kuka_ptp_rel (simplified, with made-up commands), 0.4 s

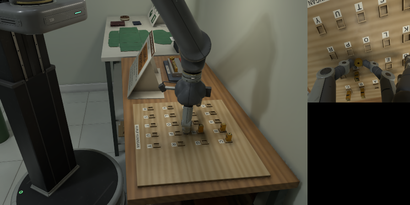R joints 12 66 23 90 -51 38 -81, 633 49 855, 0 0 -100, -26 97 0, 24, tips 0 -26 176, 30 124 157, 0 21 178, -30 124 157. Torso joints 935. Base. Camera 842 -622 1372, -38 76 -53, 89 45 0

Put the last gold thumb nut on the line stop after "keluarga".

PTP_REL {A1 -0.03, A2 0.12, A3 -0.03, A4 -0.11, A5 -0.01, A6 -0.02, A7 0.00}
GRIP(5.1)
SET_thumb({thumb_x 0.0, thumb_y 5.9, thumb_z -1.8})
SET_index({index_x 0.0, index_y -4.6, index_z 4.1})
SET_middle({middle_x 0.0, middle_y -9.2, middle_z -4.0})
SET_ring({ring_x 0.0, ring_y -4.2, ring_z 4.2})
